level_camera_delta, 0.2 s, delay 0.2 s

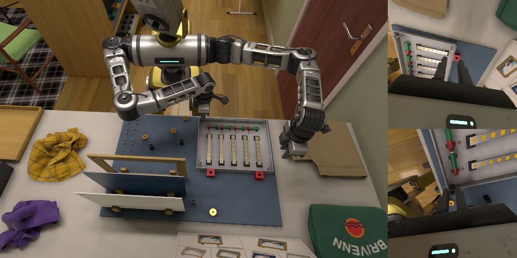R 40 834 577, 0 100 0, -5 0 -100, 16. L 322 733 348, 0 100 0, -6 0 -100, 26. Base. Camera 1726, 0 86 52, 100 0 0

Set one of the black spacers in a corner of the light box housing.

R500510500500500500484 L500500500 B500500500
